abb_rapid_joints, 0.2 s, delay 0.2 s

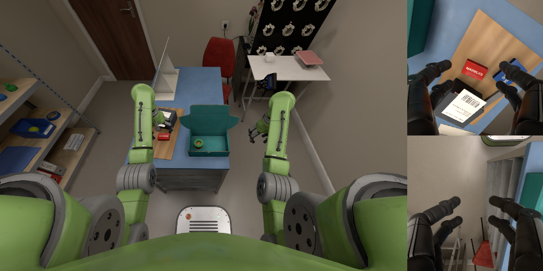R joints 13 -21 87 47 61 -149 -42, 474 -287 971, 0 0 -100, 0 100 0, 43, tips 18 -30 146, 18 30 146, -18 30 146, -18 -30 146. L joints 5 -11 81 43 61 -149 -9, 512 230 973, 0 0 -100, -42 91 0, 73, tips 19 45 147, 18 -45 146, -18 -45 146, -18 45 147. Torso joints 743. Base. Head 0 57. Camera 103 0 1576, 54 0 -84, 0 -100 0
T_ROB_R: MoveAbsJ [12.8,-21.4,87.0,47.5,60.9,-148.9,-42.2], vmax, fine, tool0;
T_ROB_R: g_MoveTo 43.4;
T_ROB_R: Set_thumb [18.5,-29.9,146.5];
T_ROB_R: Set_index [18.4,29.5,145.9];
T_ROB_R: Set_middle [-18.4,29.7,146.2];
T_ROB_R: Set_ring [-18.4,-29.9,146.3];
T_ROB_L: MoveAbsJ [4.5,-11.2,80.8,43.5,61.4,-149.1,-8.7], vmax, fine, tool0;
T_ROB_L: g_MoveTo 73.3;
T_ROB_L: Set_thumb [18.8,44.8,146.5];
T_ROB_L: Set_index [18.4,-44.5,146.5];
T_ROB_L: Set_middle [-18.4,-44.6,146.3];
T_ROB_L: Set_ring [-18.4,44.7,146.8];
Set_torso [742.9];
Set_base [0.0,0.0,0.0];
Set_head [0.1,57.2];

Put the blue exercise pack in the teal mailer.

T_ROB_R: MoveAbsJ [12.8,-21.4,87.3,47.4,61.0,-149.1,-42.0], vmax, fine, tool0;
T_ROB_R: g_MoveTo 43.3;
T_ROB_R: Set_thumb [18.5,-29.2,146.3];
T_ROB_R: Set_index [18.4,29.4,146.0];
T_ROB_R: Set_middle [-18.4,29.4,146.5];
T_ROB_R: Set_ring [-18.4,-30.1,146.3];
T_ROB_L: MoveAbsJ [11.4,-8.2,78.8,42.3,60.0,-148.1,-35.0], vmax, fine, tool0;
T_ROB_L: g_MoveTo 73.6;
T_ROB_L: Set_thumb [18.8,45.0,146.5];
T_ROB_L: Set_index [18.4,-44.9,146.5];
T_ROB_L: Set_middle [-18.4,-44.9,146.3];
T_ROB_L: Set_ring [-18.4,45.0,146.8];
Set_torso [742.0];
Set_base [0.0,0.1,0.0];
